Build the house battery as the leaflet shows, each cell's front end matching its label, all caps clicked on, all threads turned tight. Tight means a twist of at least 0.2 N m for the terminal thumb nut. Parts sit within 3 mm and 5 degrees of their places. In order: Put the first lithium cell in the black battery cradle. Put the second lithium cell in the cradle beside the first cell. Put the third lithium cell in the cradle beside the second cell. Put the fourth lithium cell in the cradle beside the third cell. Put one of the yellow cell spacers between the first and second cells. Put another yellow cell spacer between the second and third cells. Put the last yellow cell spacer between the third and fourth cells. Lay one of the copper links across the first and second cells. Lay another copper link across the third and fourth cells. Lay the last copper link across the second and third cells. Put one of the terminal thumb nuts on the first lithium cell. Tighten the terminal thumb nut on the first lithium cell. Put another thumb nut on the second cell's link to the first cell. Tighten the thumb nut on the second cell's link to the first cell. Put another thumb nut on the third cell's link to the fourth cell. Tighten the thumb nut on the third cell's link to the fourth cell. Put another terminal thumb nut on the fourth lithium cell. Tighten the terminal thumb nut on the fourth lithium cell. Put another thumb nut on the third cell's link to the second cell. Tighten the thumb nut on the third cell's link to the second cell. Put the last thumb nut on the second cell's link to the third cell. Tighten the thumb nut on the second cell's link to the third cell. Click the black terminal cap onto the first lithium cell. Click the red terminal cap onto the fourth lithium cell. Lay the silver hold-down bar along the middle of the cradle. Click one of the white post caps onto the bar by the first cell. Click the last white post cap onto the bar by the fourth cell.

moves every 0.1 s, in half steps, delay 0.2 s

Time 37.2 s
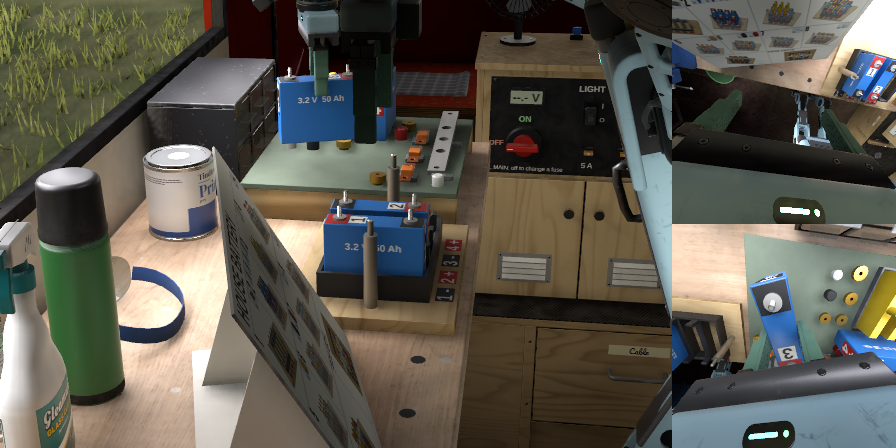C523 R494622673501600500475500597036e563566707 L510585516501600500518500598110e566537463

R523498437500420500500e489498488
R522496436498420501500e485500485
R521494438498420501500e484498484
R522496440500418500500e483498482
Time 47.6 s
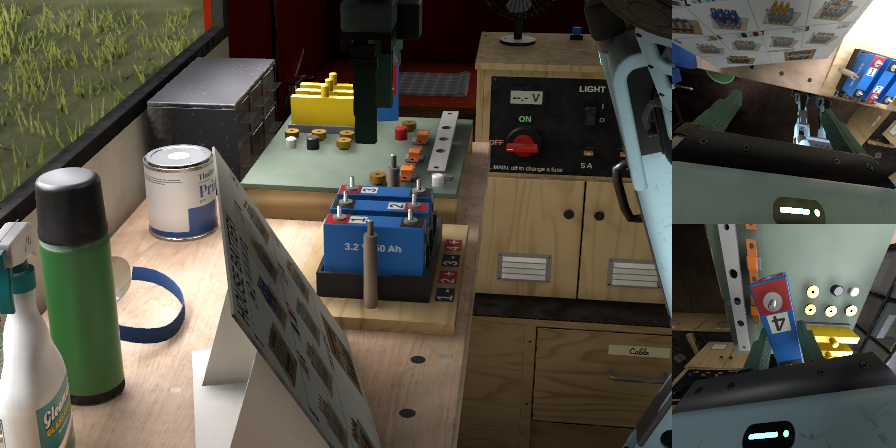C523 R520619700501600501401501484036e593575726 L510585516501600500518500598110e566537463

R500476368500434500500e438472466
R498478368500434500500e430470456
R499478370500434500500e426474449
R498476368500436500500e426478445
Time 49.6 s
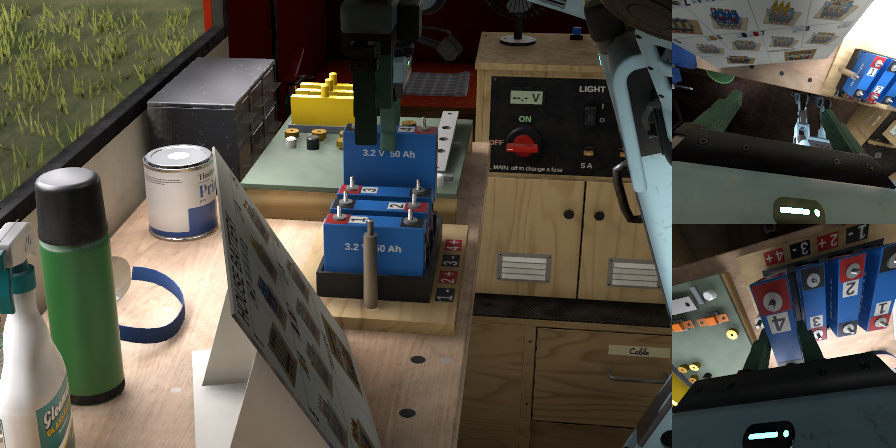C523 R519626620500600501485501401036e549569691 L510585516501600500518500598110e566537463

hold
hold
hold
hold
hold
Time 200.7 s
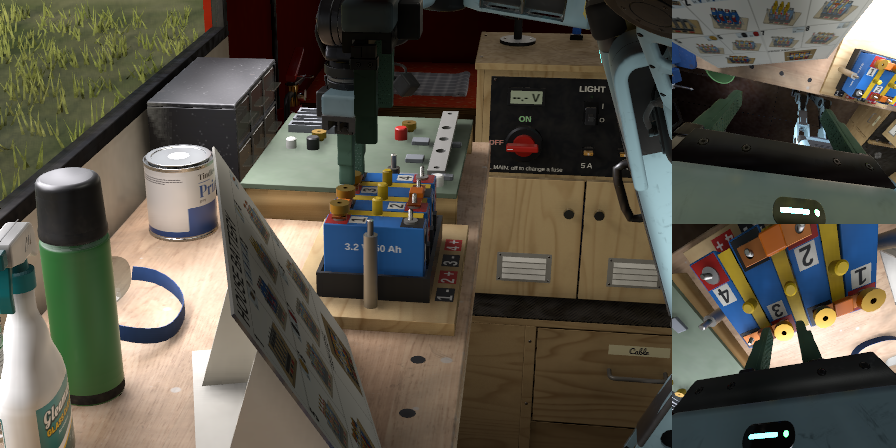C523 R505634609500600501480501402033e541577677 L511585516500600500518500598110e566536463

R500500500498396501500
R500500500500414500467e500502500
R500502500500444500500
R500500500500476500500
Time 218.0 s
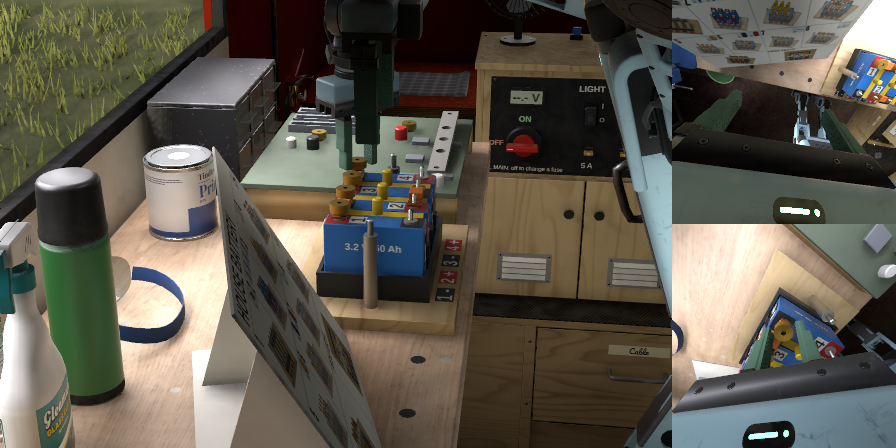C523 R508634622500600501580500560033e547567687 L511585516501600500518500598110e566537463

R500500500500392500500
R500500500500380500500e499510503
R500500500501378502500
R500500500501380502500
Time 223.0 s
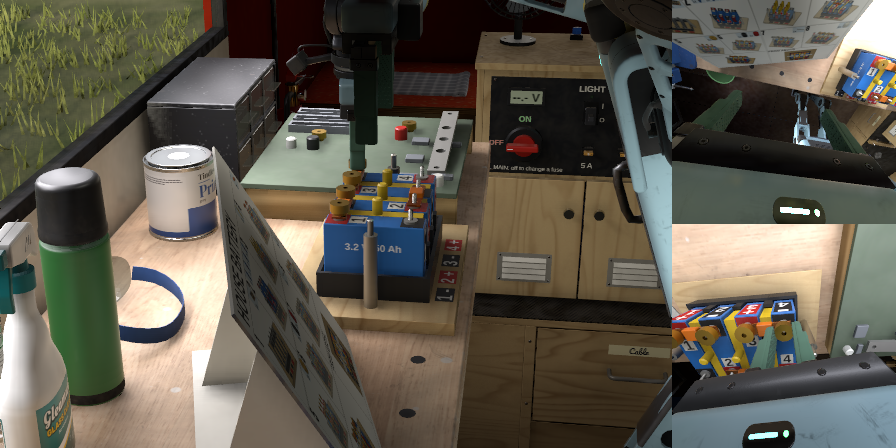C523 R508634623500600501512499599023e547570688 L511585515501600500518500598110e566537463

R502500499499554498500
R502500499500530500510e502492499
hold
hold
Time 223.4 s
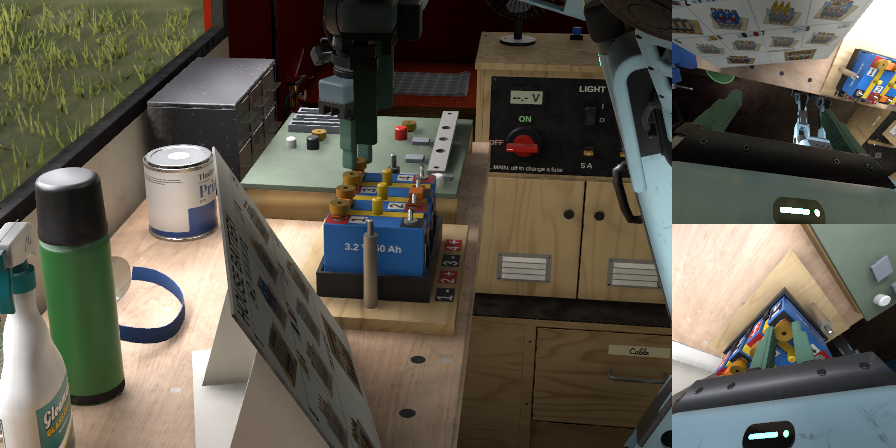C523 R508634623500600501566500575023e547569688 L511585516501600500518500598110e566537463

R498500501499500498500
R498500501500486500500
R500500500500442500500
R500500500500400500500e499510503
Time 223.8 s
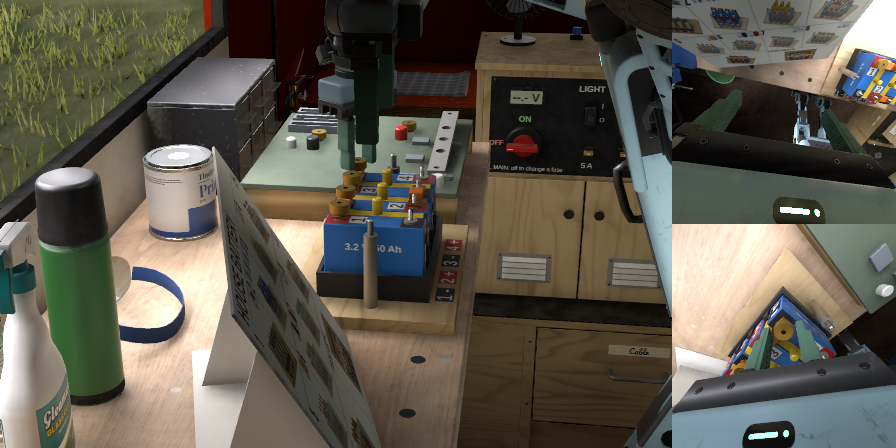C523 R508634622500600500570500571033e547568688 L511585515501600500518500598110e566537463

R498500501500382500500
R500500500501380502500e499510503
R501502502501382502500
R500500500500384500500e499510503
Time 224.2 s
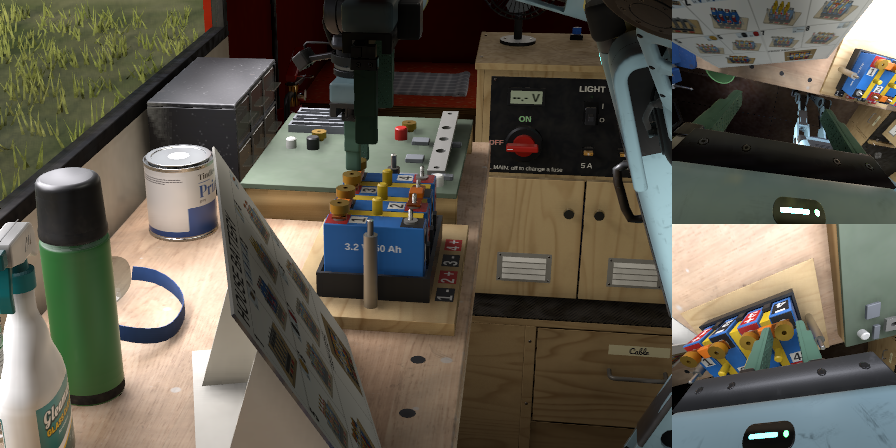C523 R508634622500600500516500599033e547570688 L511585515500600500518500598110e566537463

R500500500500384500500
R500500500501384502500e498510501
R500500500501384502500
R500500500500384500500e500506500
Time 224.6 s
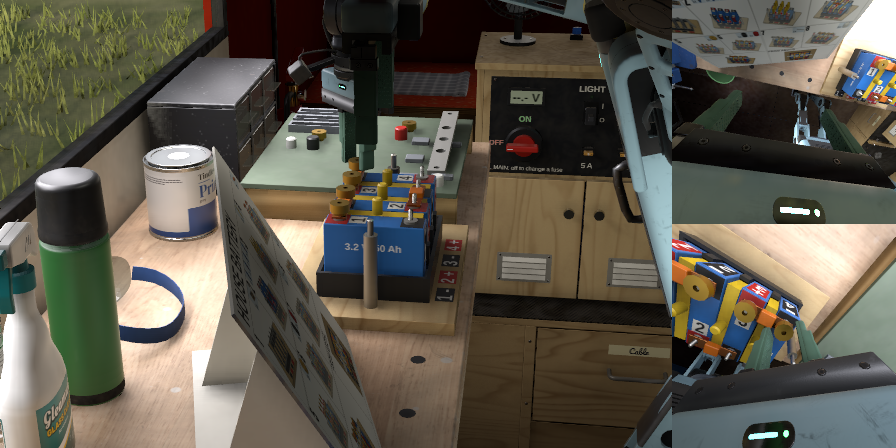C523 R508634623500600500435500576033e547572689 L511585516501600500518500598110e566537463

R500500500500386500500
R500500500501386502500
R500504500501386502500e498508501
R500500500500382500500
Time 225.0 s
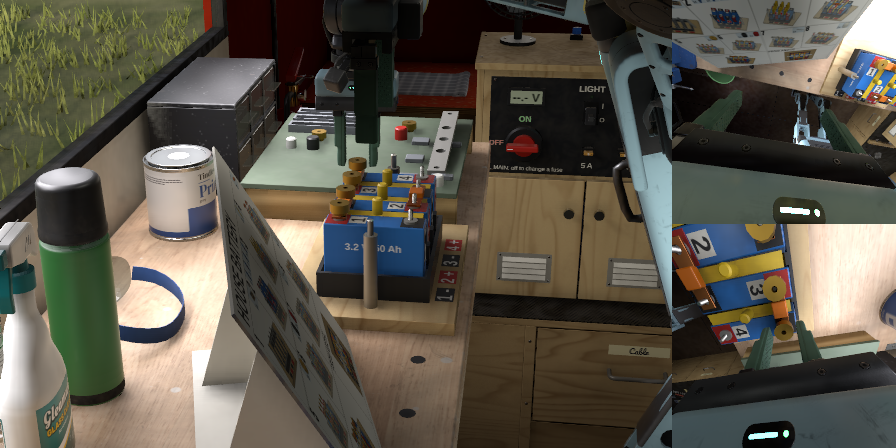C523 R508634623500600500400500501033e547574689 L511585516500600500518500598110e566536463

R500500500500384500500
R500500500498384501500e501506502
R500500500501384502500
R500500500501384502500
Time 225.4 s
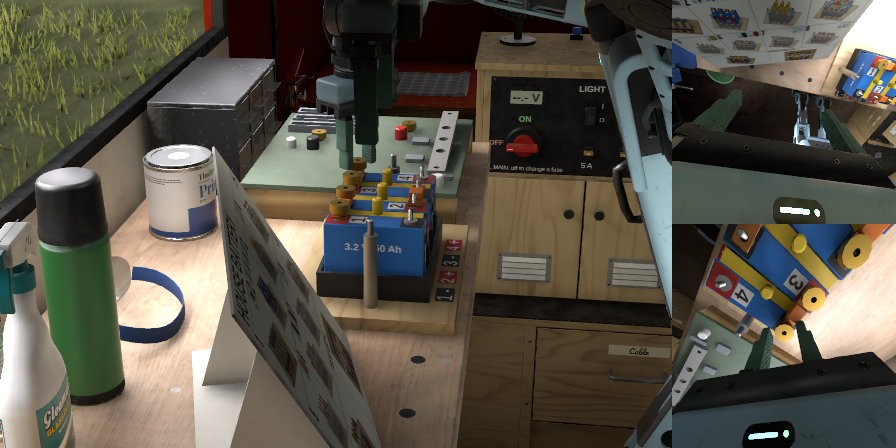C523 R508634622500600500434500425033e546577689 L511585515501600500518500598110e566537463

R500502500500386500500e498508501
R498500501498386501500
R500500500499394503500e501502502
R500500500501410502500
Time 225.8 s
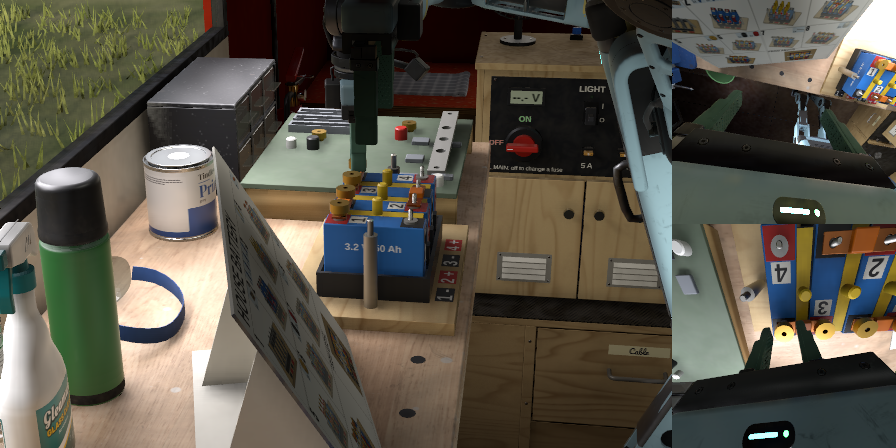C523 R508634622500600500513500401033e546578689 L511585515501600500518500598110e566537463

R500500500501436502467
R500502500500470500500
hold
hold
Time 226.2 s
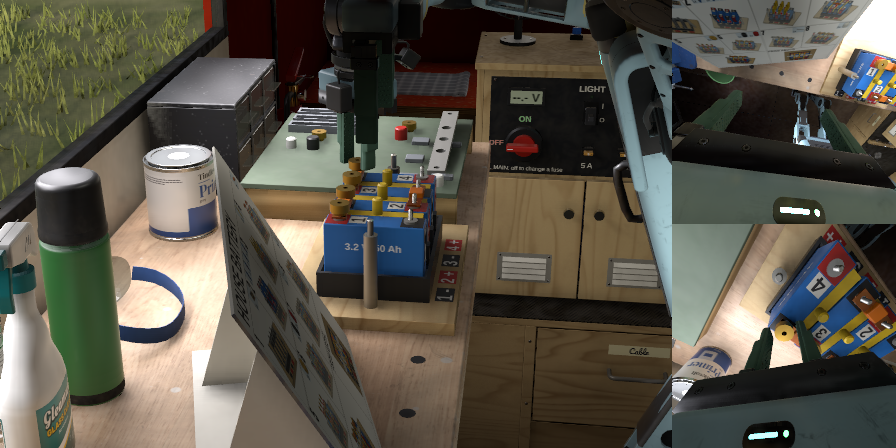C523 R508635622500600500571500429029e546579689 L511585515501600500518500598110e566537463

hold
hold
R500498500500534500500
R500498500499572498500e500494500
R500498500499596498500
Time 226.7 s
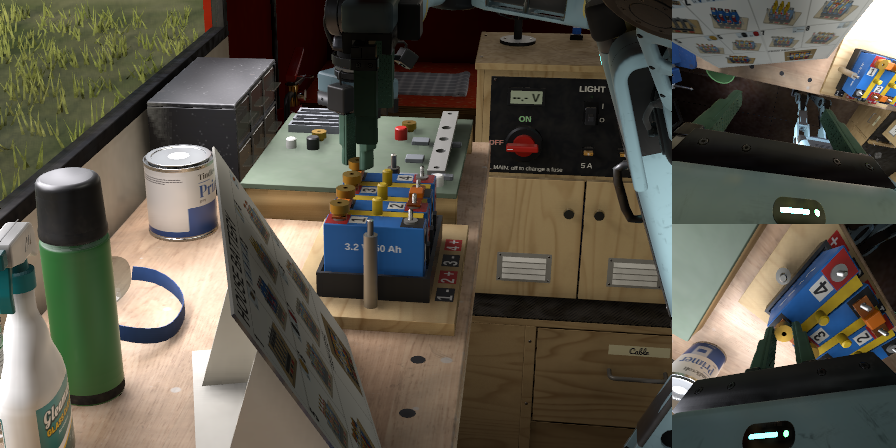C523 R508635622500600500573500432023e546579689 L511585515501600500518500598110e566537463

R500498500499608498500
R500498500499614498500e502490499
R500498500499614498500
R500498500499616498500
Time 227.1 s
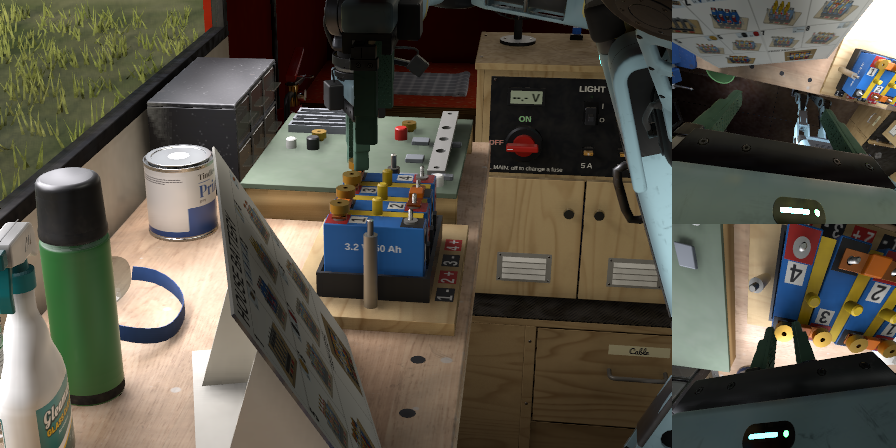C523 R508635622500600500517500401023e546578689 L511585515501600500518500598110e566537463

R500498500499616498500e500492500
R500498500499616498500
R500498500499616498500
R500498500499616498500e502488499
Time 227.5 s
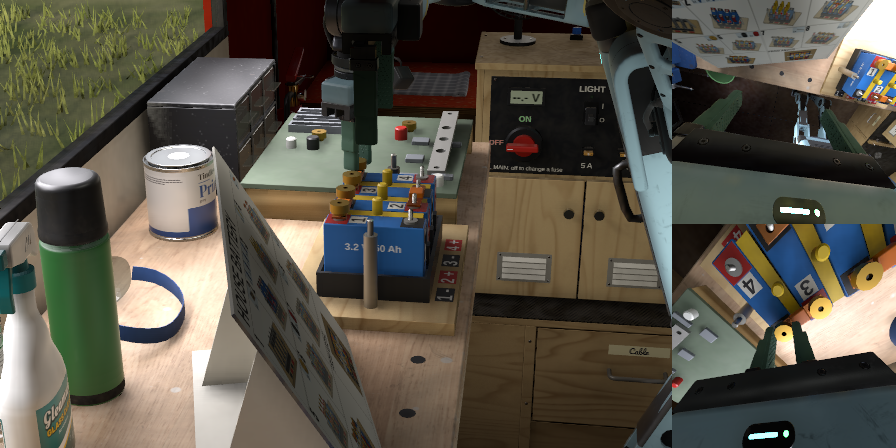C523 R508635622500600500437500422023e546577689 L511585515501600500518500598110e566537463

R500498500499616498500
R500498500499616498500
R500498500499616498500e501488497
R501498502499616498500
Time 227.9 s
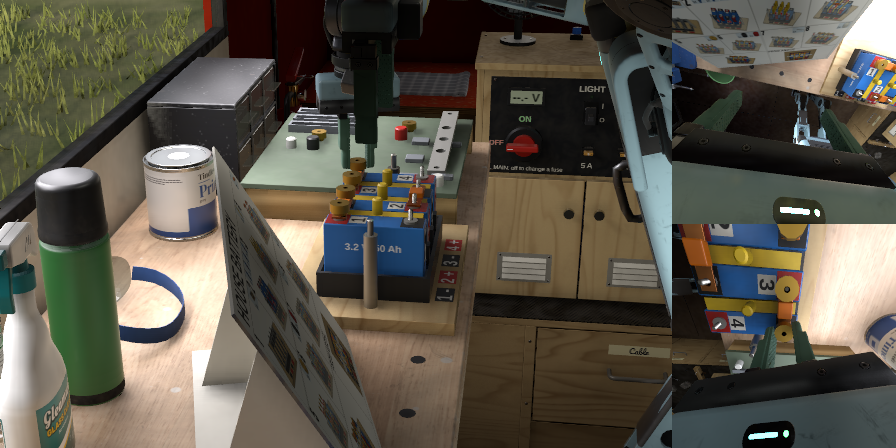C523 R508635622500600500400500497023e547575689 L511585516500600500518500598110e566537463

R500498500499614498500
R500498500499616498500e502486499
R500498500499616498500
R502498499499616498500
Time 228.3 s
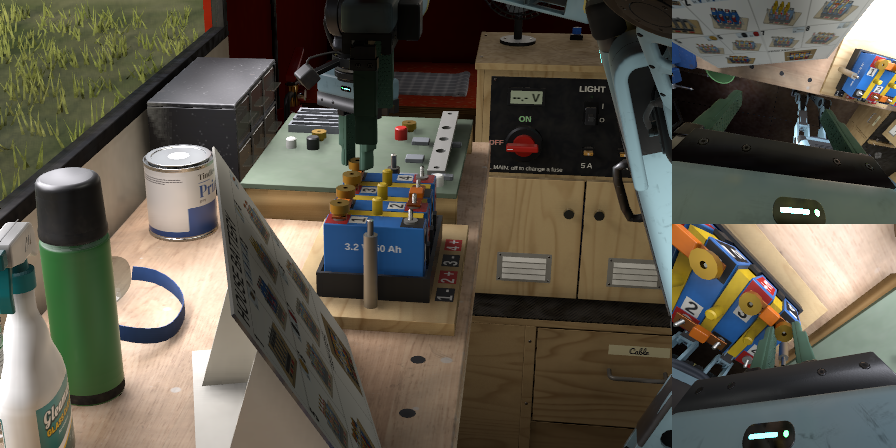C523 R508635622499600500432499574023e547573689 L511585515501600500518500598110e566536463

R502498499498618496500e502488499
R502498499498616496500
R502498499499600498500
R502498499500582500500
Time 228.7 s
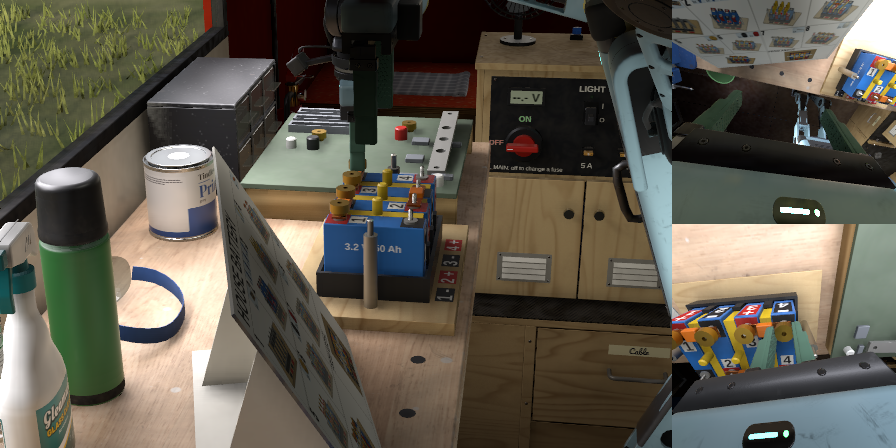C523 R507635623500600501512499599023e547570688 L510585516501600500518500598110e566537463

R502498499500554500500
R502498499500530500510
R502498499500512500500e502492499
hold
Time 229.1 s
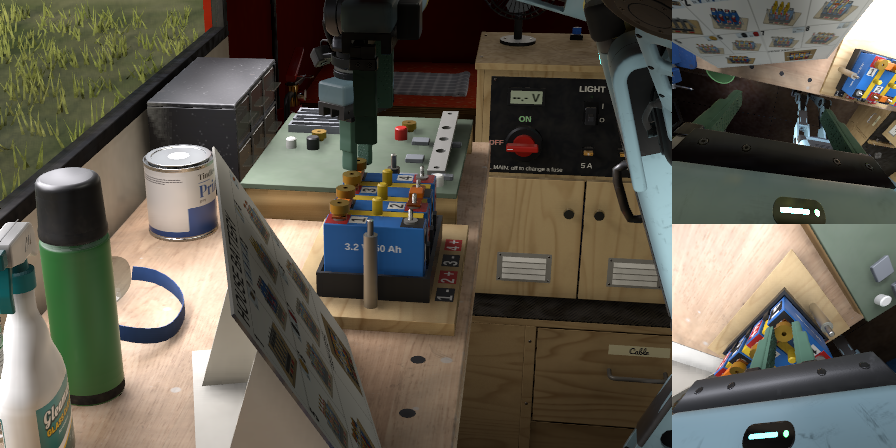C523 R508635623500600501566499575023e547569688 L510585516501600500518500598110e566537463

hold
R498502501500486500500
R498500501500442500500
R501500502500400500500e500510504
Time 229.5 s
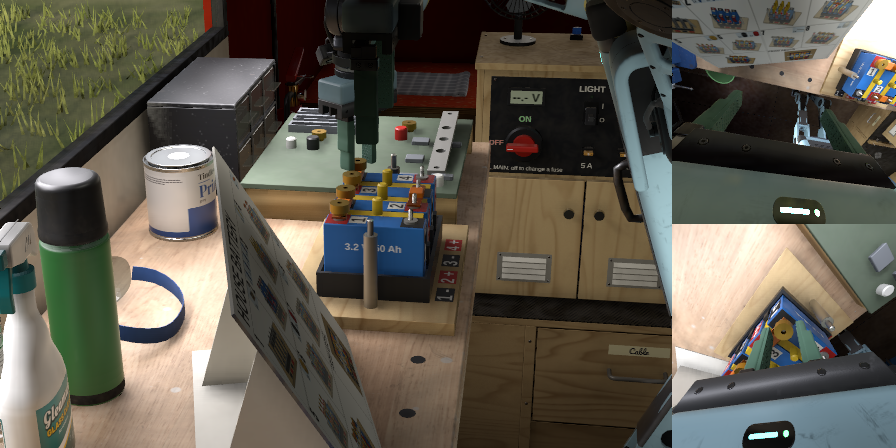C523 R508634622500600501570500571033e547568688 L511585515501600500518500598110e566537463

R500500500500382500500
R500500500501382502500
R500500500501382502500e499510503
R500500500500382500500
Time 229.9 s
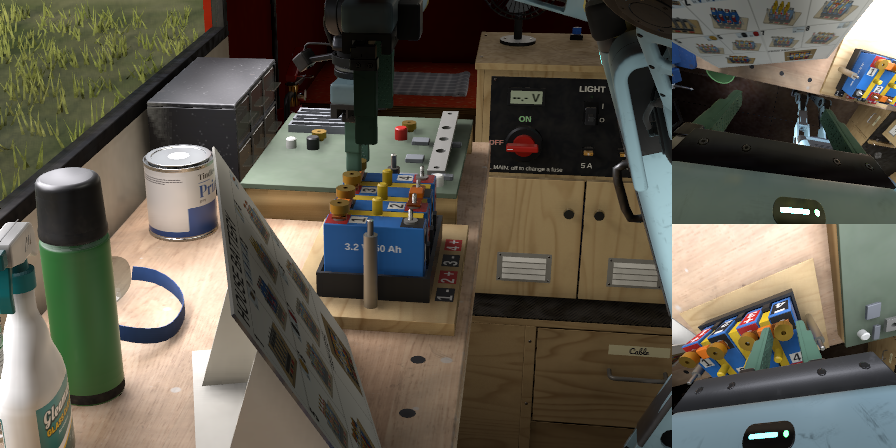C523 R508634622500600500516500599033e547570688 L511585516501600500518500598110e566537463

R500500500500386500500e498508501
R500502500500384500500
R500500500501384502500e501506502
R500500500501386502500
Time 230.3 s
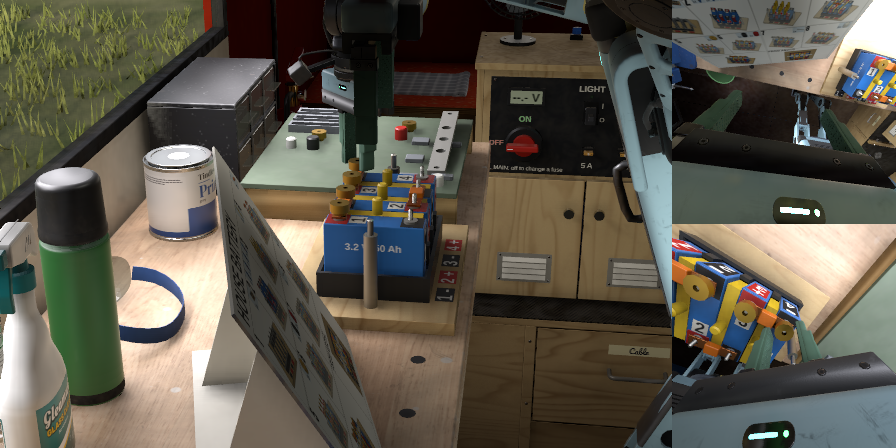C523 R508635622500600500435500576033e547573689 L511585515501600500518500598110e566537463

R500500500501386502500
R500502500500384500500e498510501
R500500500500384500500
R500500500501384502500e499506503
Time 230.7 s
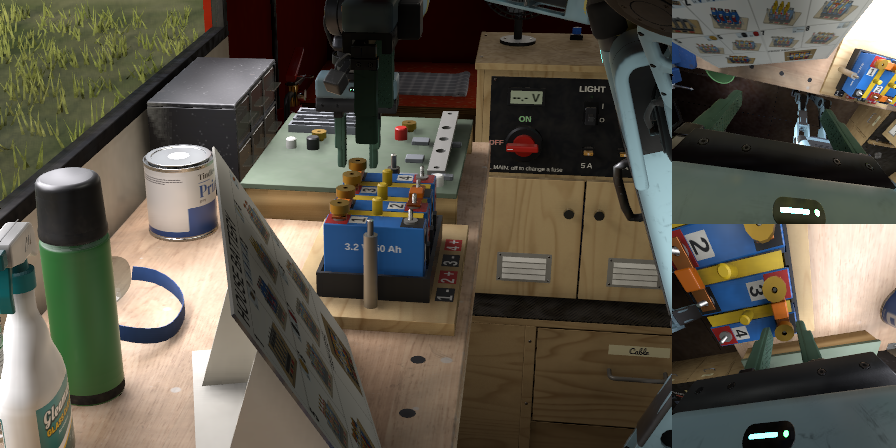C523 R508635622500600501400500502033e547575689 L511585515501600500518500598110e566536463

R500500500501384502500
R500498500500384500500e501504502
R498498501500384500500
R498502501501386502500
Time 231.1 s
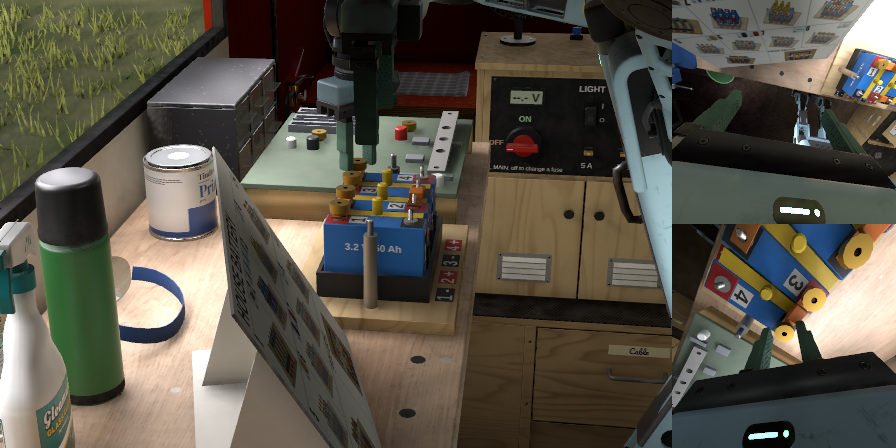C523 R508635622500600501433500426033e546577689 L511585515501600500518500598110e566537463

R500504500501384502500e499508503
R500500500498384501500
R500498500500394500500e501502502
R500498500500410500500
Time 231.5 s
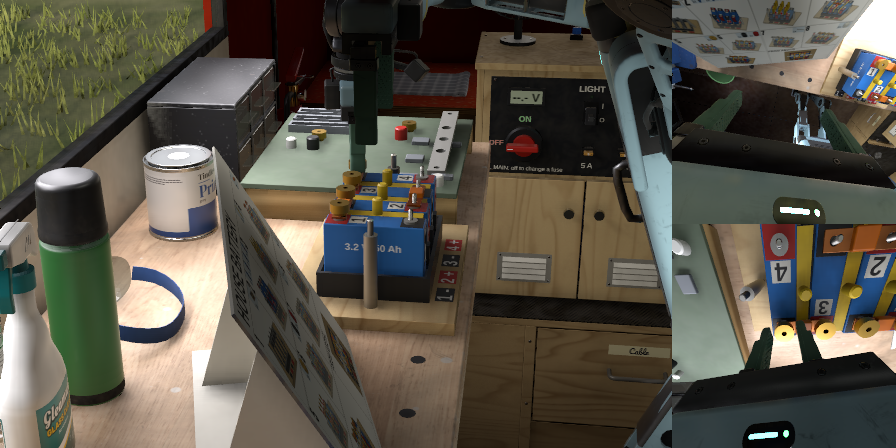C523 R508635623500600501513501401033e546578689 L511585516501600500518500598110e566537463

R500500500500436500467
R500504500500470500500
R500500500
hold
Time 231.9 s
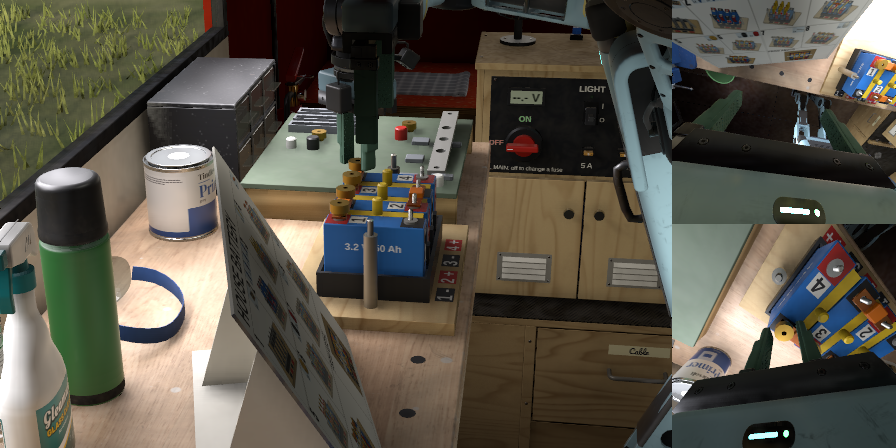C523 R508635623500600500571500429032e546579689 L511585515501600500518500598110e566537463

hold
hold
R500500500500520500500
R500500500500544500500
R500500500500568500500e501492502
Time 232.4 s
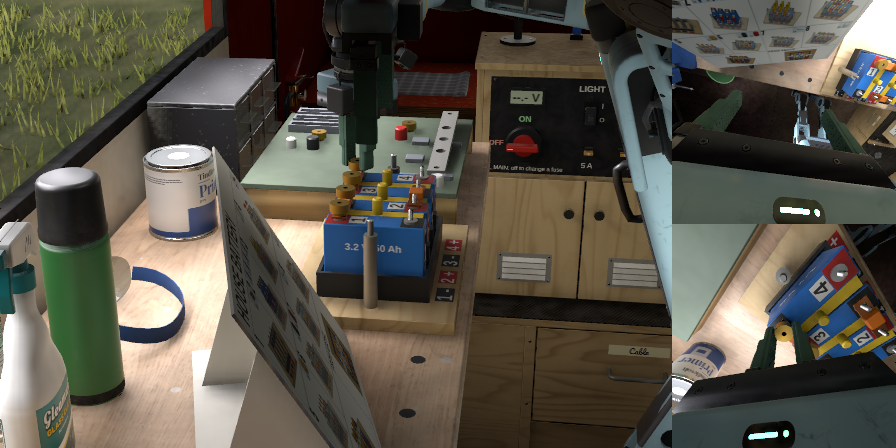C523 R508635622500600500572500430023e546579689 L511585515501600500518500598110e566537463

R500500500500586500500
R500500500500600500500
R500500500500610500500e502490499
R500500500499614498500
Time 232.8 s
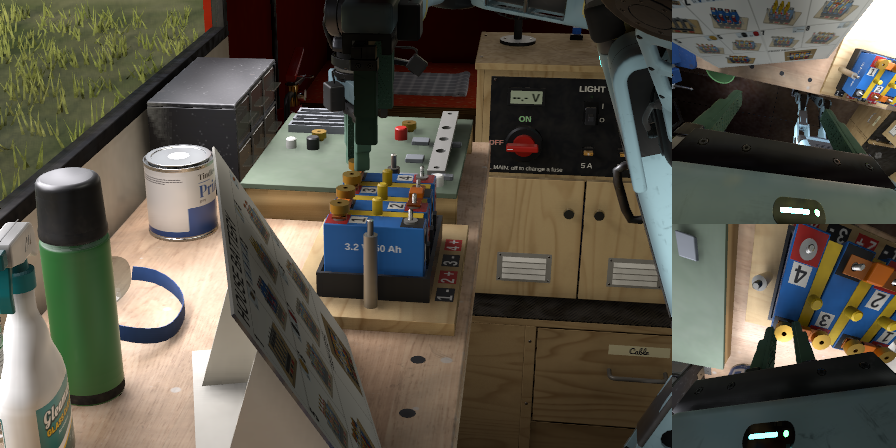C523 R508635622500600500525500403023e546579689 L511585515501600500518500598110e566537463

R500500500499614498500
R500498500499616498500e500492500
R500498500499616498500
R500498500499616498500
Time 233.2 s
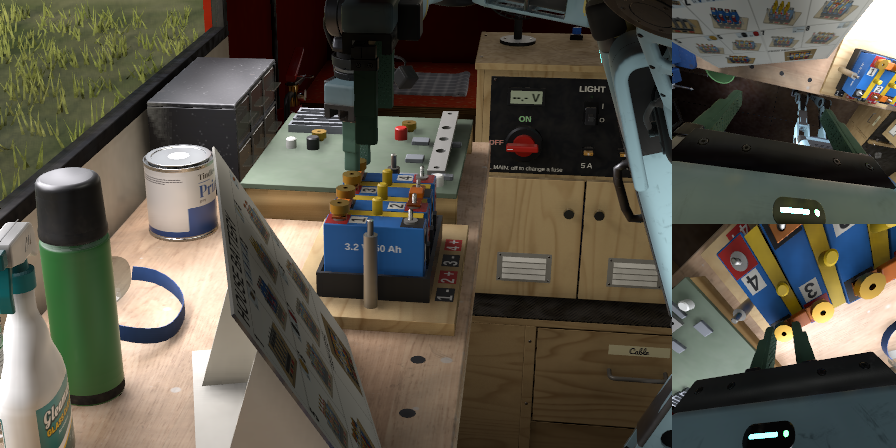C523 R508635622500600500445500416023e546577689 L511585515501600500518500598110e566537463

R500498500499616498500e502488499
R500498500499616498500
R500498500499616498500
R500498500499614498500e502490499
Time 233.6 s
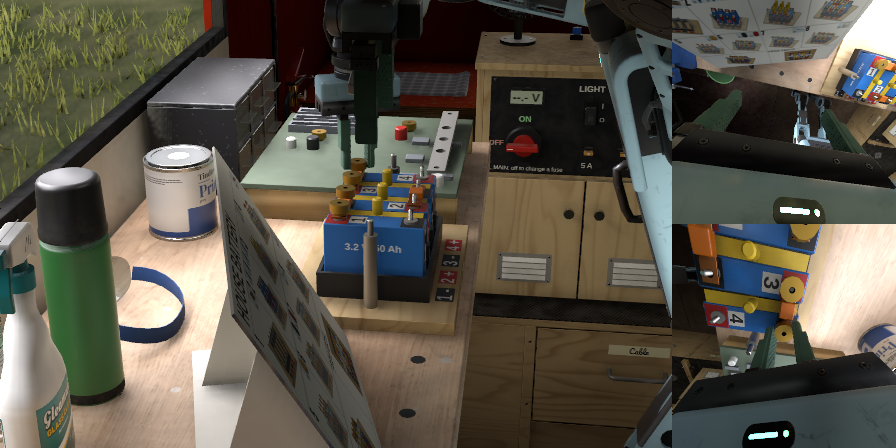C523 R508635622500600500401500487023e547576689 L511585516500600500518500598110e566537463

R500498500499616498500
R500498500499616498500
R500498500499616498500e501486497
R500498500499614498500
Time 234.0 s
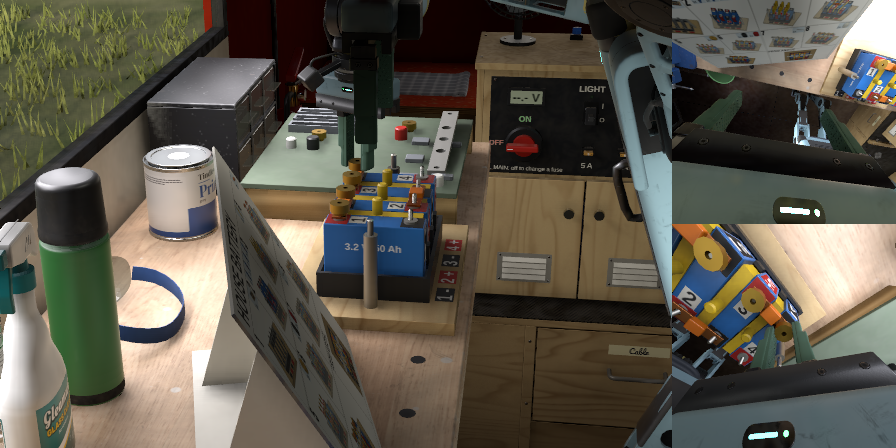C523 R508635622499600500426499567023e547574689 L511585515501600500518500598110e566536463

R500498500499614498500
R500498500499616498500e502488499
R502498499499620498500
R502498499499614498500
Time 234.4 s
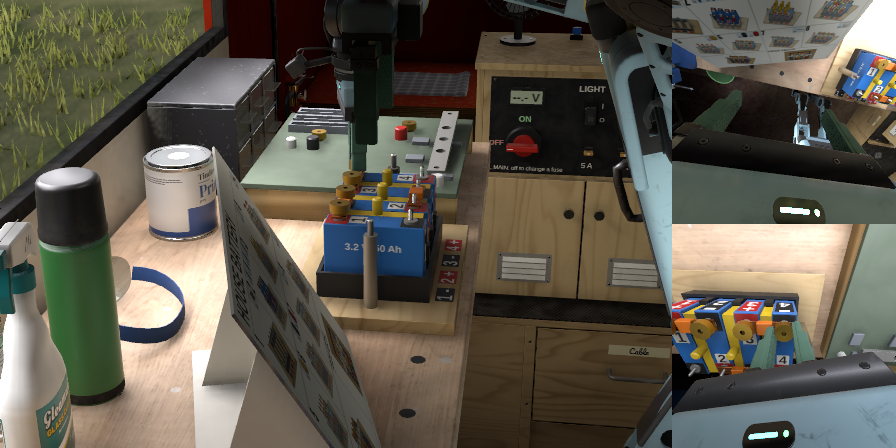C523 R508635623500600501501499600023e547572688 L511585516501600500518500598110e566536463

R502498499499594498500e502488499
R502498499499574498500
R502498499500554500500
R500498500500536500500
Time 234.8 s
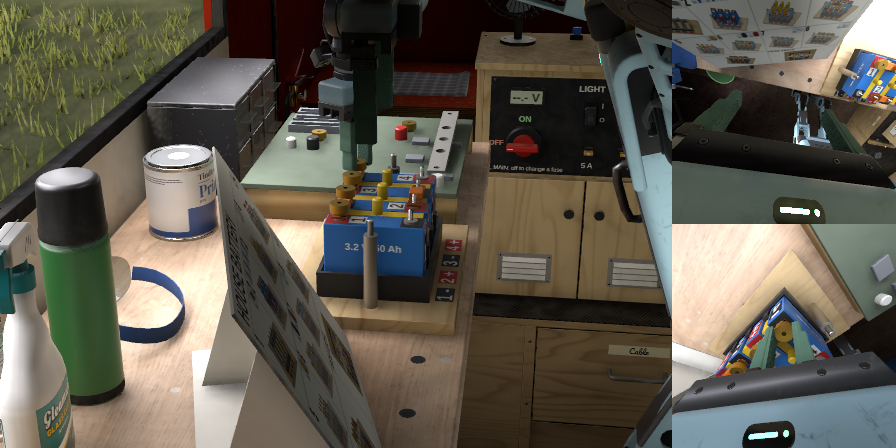C523 R508635623500600501569500572023e547569688 L510585516501600500518500598110e566537463

R500498500500518500500
hold
hold
R500498500498504501500
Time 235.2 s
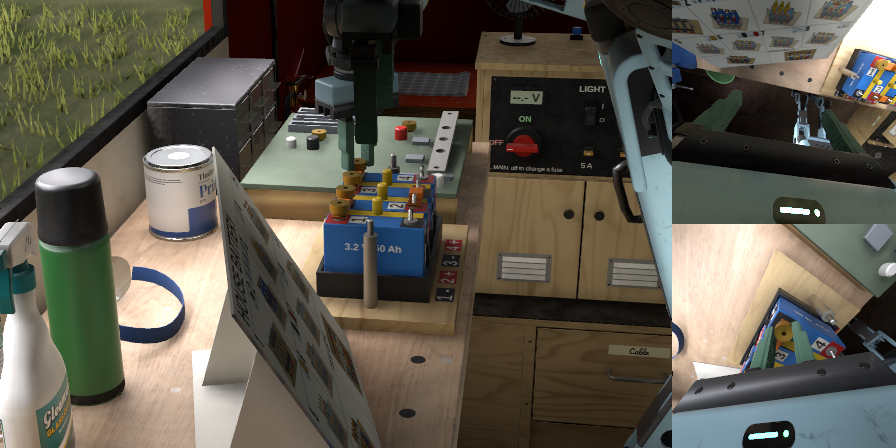C523 R508635623500600501582499557023e547568688 L511585516500600500518500598110e566537463

R500498500498504501510
hold
hold
R500492500
R500480500
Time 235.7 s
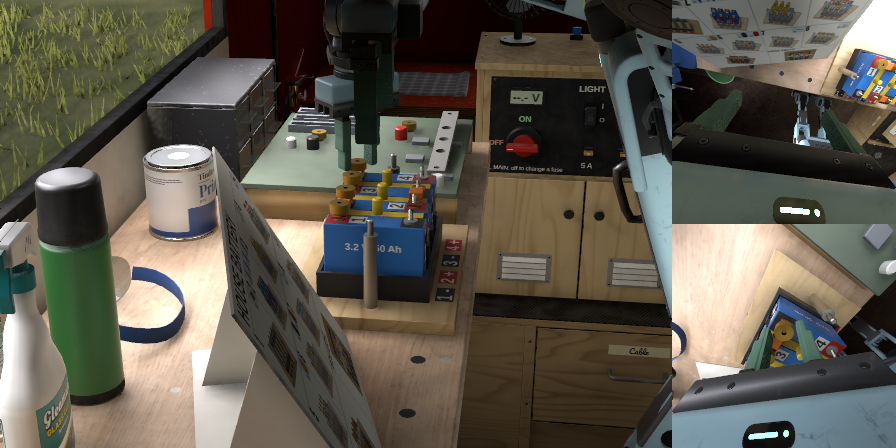C523 R508635623500600500583500556033e547568688 L511585516501600500518500598110e566537463

R499466507
R500456516500498500500
R496464530500484500500e516482516
R492482543500468500500
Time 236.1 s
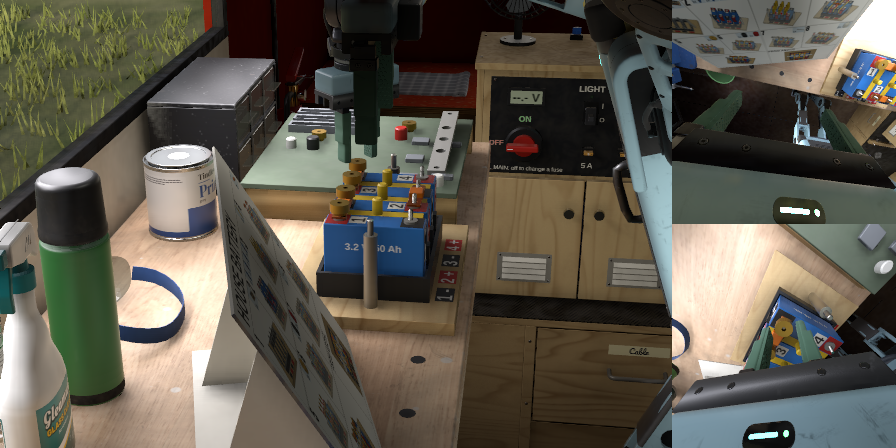C523 R508631623500600500583500555033e548567688 L511585515501600500518500598110e566537463

R488500561502452499500
R485514581502436499500
R481518595501424502500e534540557
R483520601501416502500e535544556
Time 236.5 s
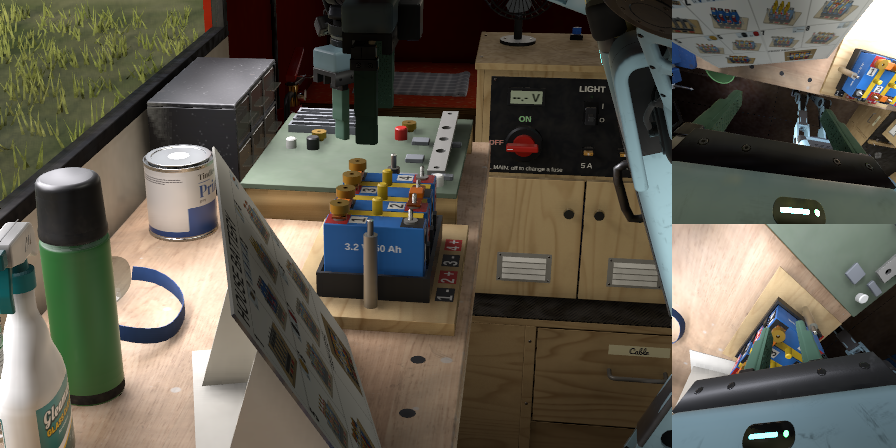C523 R506626632500600500570500572033e552566694 L511585515501600500518500598110e566537463

R483520598501412502500e535534547
R484520596501410502500e533524539
R482518592503410501505e532518533
R484520591503410501500e526518527
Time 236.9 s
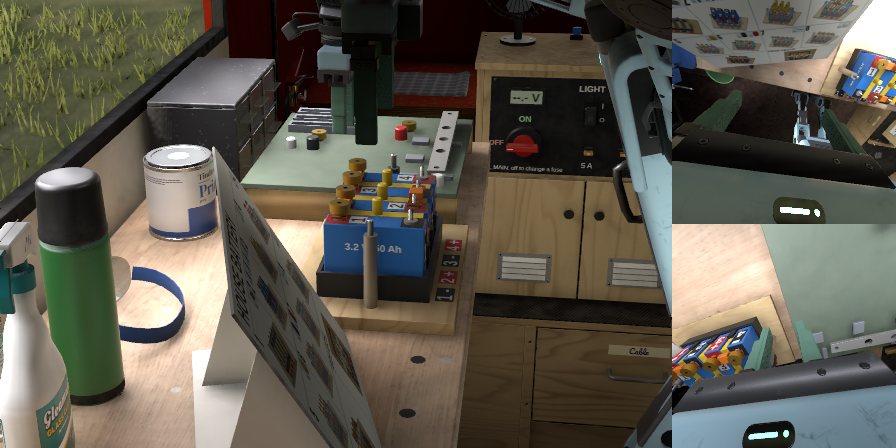C523 R503630653500600500517500599033e559574705 L511585516501600500518500598110e566537463

R482518592503408501500e524516523
R484518591501410502500e523514521
R484518591501412502500e521514518
R485520593503414501500e514514513
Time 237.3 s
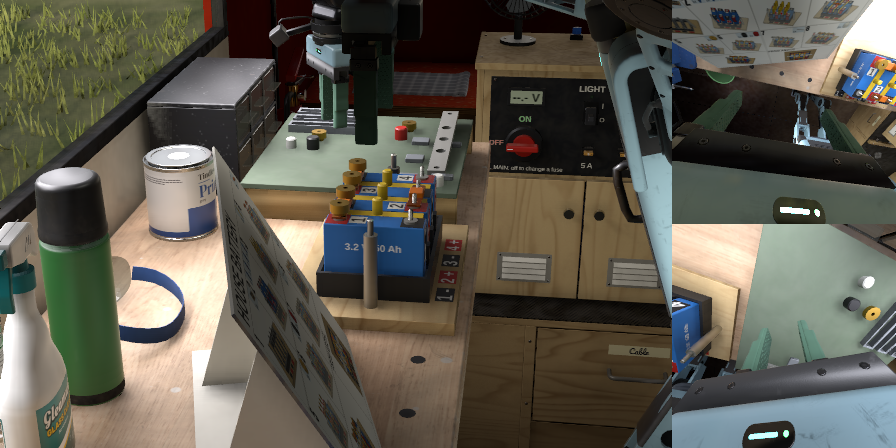C523 R499634672500600501452499588038e565578712 L511585515501600500518500598110e566537463

R482520596503416501500e513512511
R483522594502422499500e508514507
R486516586501434502500e503512505
R488514573501446502500e501508502
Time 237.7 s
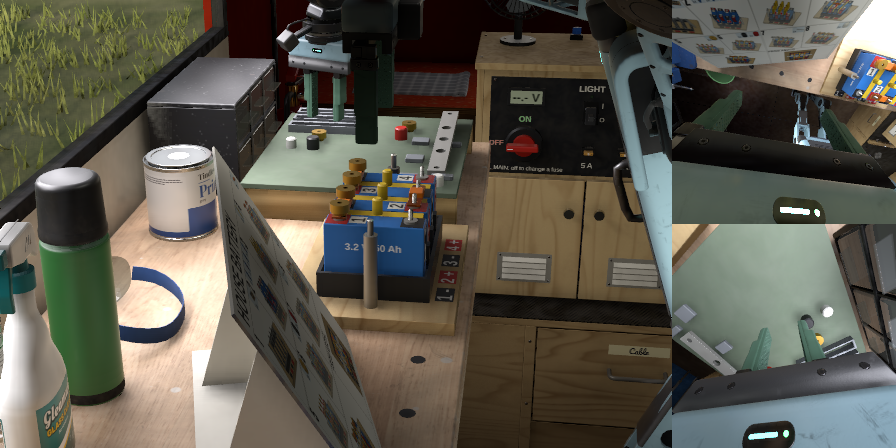C523 R496638693500600501409500542038e569581715 L511585515501600500518500598110e566537463

R492518552503464501500
R492518532503478501500
R494518515
R498514505
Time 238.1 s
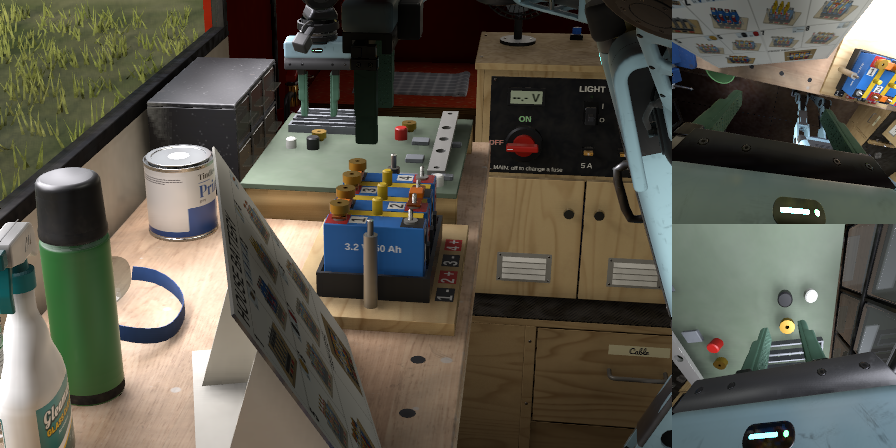C523 R493642708500600501400500504038e570583715 L511585516500600500518500598110e566537463

R501506502500500500500
hold
hold
hold
